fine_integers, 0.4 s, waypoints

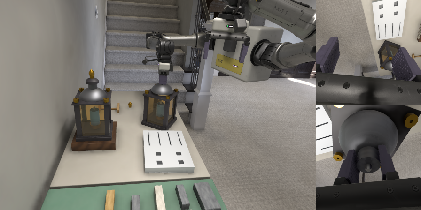R 467 -55 253, 0 0 -100, -42 -91 0, 35. L 498 383 483, 0 0 -100, 77 -64 0, 94. Base. Camera 950 861 603, -41 -81 -43, -90 42 7
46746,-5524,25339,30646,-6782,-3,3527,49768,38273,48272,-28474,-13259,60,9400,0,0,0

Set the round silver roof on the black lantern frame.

46853,-5536,24284,30684,-6793,-82,2538,49819,38270,48309,-28475,-13187,33,9400,19,50,1
